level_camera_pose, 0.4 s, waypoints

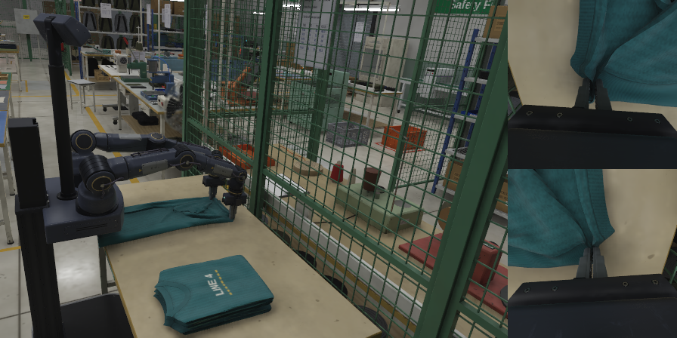R -36 888 1684, -7 100 -3, 87 7 49, 3. L -153 888 1886, -5 100 -3, -87 -6 -49, 9. Base. Camera 904, 3 35 94, 100 -8 0
R491722671493600497587507549003 L462722722495600497413494451009 B500500500

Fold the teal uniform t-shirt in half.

R491723671493600496587508549000 L462722722495600497413495451008
